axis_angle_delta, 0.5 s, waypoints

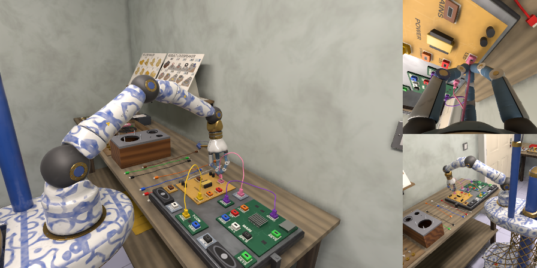R 634 31 103, 1 -23 -97, 100 -6 2, 1, tips 0 -9 147, 8 5 147, -6 4 146. Base. Camera 17 -637 588, 57 75 -33, 80 -60 2

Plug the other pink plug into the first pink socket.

position: 0.0 0.2 0.0; rotation: -0.98 -0.21 -0.03 2.1; gripper: 0.0; thumb: 0.0 0.1 -0.1; index: -0.1 -0.1 -0.1; middle: 0.1 -0.1 -0.1
base: 0.0 0.0 0.0
